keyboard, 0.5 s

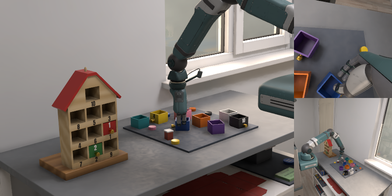R 123 577 1816, 7 80 60, -9 60 -80, 19, tips 15 30 124, 21 64 126, 4 64 125. Base. Camera 638, -1 26 97, 100 3 0

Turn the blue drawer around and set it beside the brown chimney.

> a1 f16 w1
